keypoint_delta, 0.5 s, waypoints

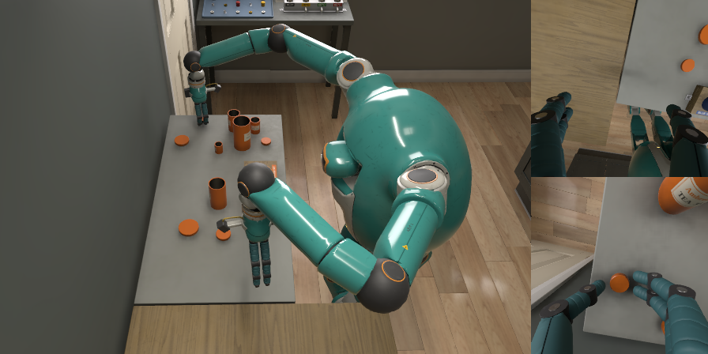R -226 1095 1396, 1 100 0, 30 0 -96, 38, tips 0 -28 145, 12 26 147, -12 27 147. L -10 891 640, 0 100 0, -17 0 98, 126, tips 0 75 145, 12 -74 147, -12 -74 147. Base. Camera 1119, 1 71 70, 100 -1 0

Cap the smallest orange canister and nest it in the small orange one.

R500505501504501485495501514t500508500i500491500m500491500 L500500500 B500500500
